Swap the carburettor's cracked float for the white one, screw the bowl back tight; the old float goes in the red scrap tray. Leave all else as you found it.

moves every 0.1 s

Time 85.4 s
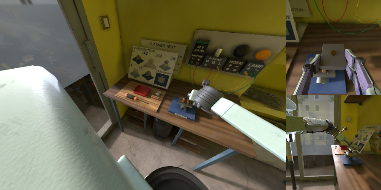C544 R581601352535565568589500454056e599565231

R547500490
R547501489
R546507489
R540515491501501500500
R529526494
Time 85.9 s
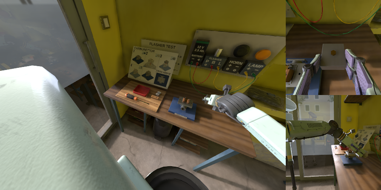C544 R604606347535564568589501454056e596571217

R516534496e499521493
R507540498e500523496
R502539499
R500535500
R499530500
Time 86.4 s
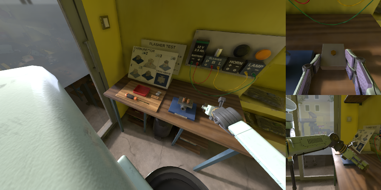C544 R607625346535564568589500454056e596583215

R499522500
R500516500
R500509500
hold
hold
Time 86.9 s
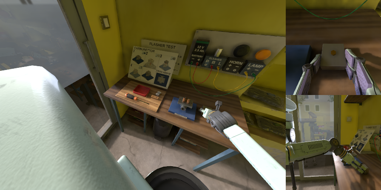C544 R607631346536564568588500453056e596589215

R500501500500500500520
hold
R500500500
hold
hold
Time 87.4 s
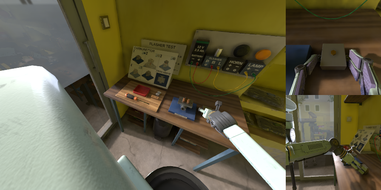C544 R607631346536564568588500453076e596589215

hold
R500497500
R499485498e501484498
R498471497e501475496
R498458496
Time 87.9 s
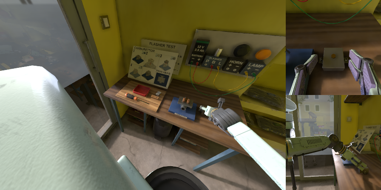C544 R606623346536564568588500453076e596583214

R497453496
R493452497499500500500
R487452499498500501476
R473463505495499503500e500461517
R460475512492499504500e503462531
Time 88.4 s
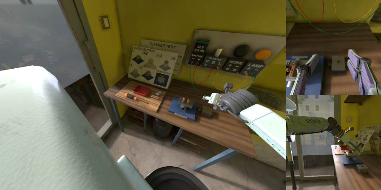C544 R598600346534568565589500454067e596566216

R450487518491500504500
R449497519490500505500
R453501517491500505500
R459501515492500504500
R469501511494500503500
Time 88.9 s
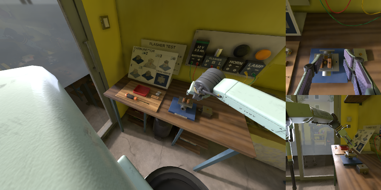C544 R574599354528580553589500454052e597553239

R478500508496500502500
R488500505498500502500
hold
hold
hold
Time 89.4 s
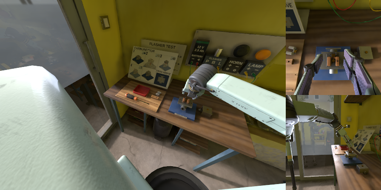C544 R570599356527582551588500453052e596551246

R500510499
R500519499500499500500
R500523499
R500521500
R499517500
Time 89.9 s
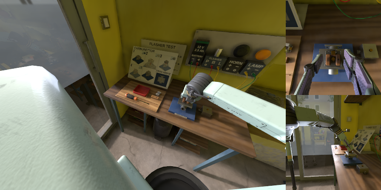C544 R569608356526582551589500454052e598555246

R500514500
R500508500
R500503500
hold
hold
R500500500500500500484
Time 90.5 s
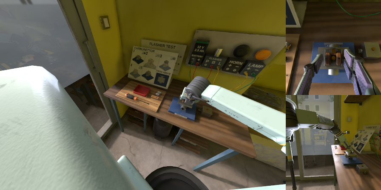C544 R569611356526582551589500454052e598557246

hold
hold
hold
hold
hold
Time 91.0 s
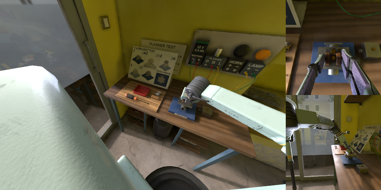C544 R569611356526582551589500454040e598557246

R500498500500500500493
R500488500500500500504
R500478500
R497471502
R490472506
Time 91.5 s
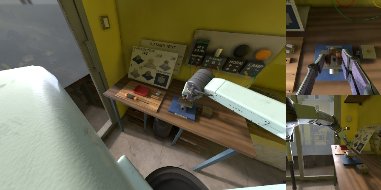C544 R568601356526582551589500454040e597553246

R473485517
R458501526
R449511532e488497560
R448512532e487510563
R446512532e482512564
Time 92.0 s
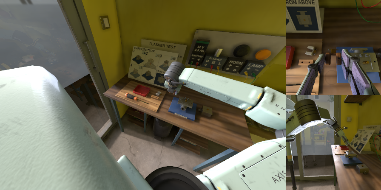C544 R545603371526582551589500454040e592550270

R448512532e476506559
R448511532
R448511531
R448511531
R448511531
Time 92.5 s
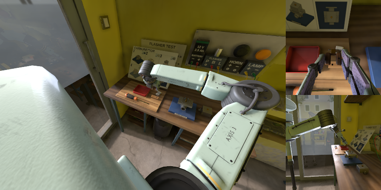C544 R518609388527582551589500454040e576553300

R452512529
R457513526
R464514521
R471513517
R480510513
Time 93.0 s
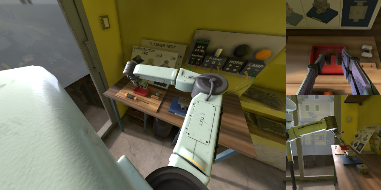C544 R498616399527582551589500454040e558557317

R486507509
R493504505
hold
hold
hold
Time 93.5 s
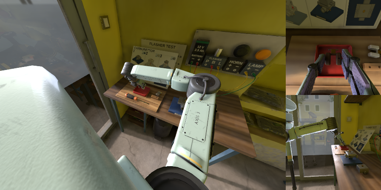C544 R496617401526582551589500454040e554559320

hold
R501508500
R502516500
R501520500
R500518500
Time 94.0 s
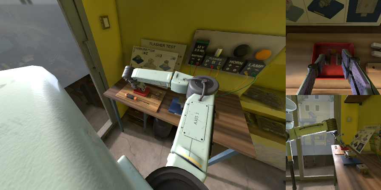C544 R496623401526582551589500454040e555561320

R500515499
R500512499
R500508500
hold
R500501500
hold
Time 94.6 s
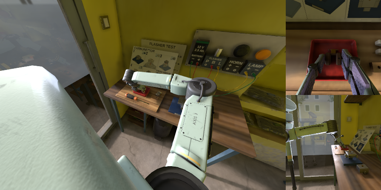C544 R496627401526582551589500454040e555564321

R500501500500500500512
hold
hold
hold
R500497500
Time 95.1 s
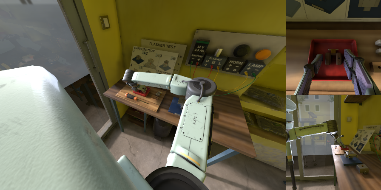C544 R496628401526582551589500454052e555564321

R500486500
R501473500499501500494
R502468499498503501500
R505471499497506502500
R511482498493514505500
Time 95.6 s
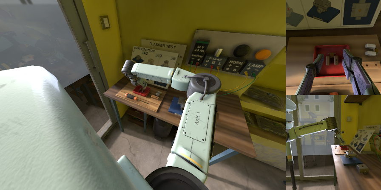C544 R498615401528584547586501448046e554559320

R516493497489523509500
R521502495486530514500
R526504494485537517500
R529504494486540520500
R530505494489543521500
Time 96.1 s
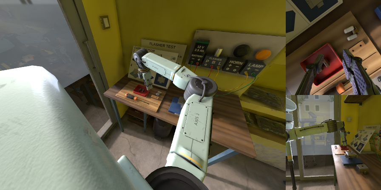C544 R510615398517598509539502408046e554563321

R531505494493544519500
R532505495496545516500
R531504495499543509500
R529504495500540503500
R525503496500535500500
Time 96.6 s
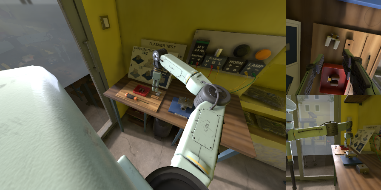C544 R526618395500600500463500407046e565568315

R520503497500529500500
R515502498500522500500
R511502498500515500500
R506501499500508499500
hold
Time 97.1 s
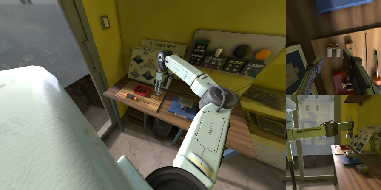C544 R532619394500600500437500422046e569568312

hold
hold
R500509500
R499519501
R499523501500499500500
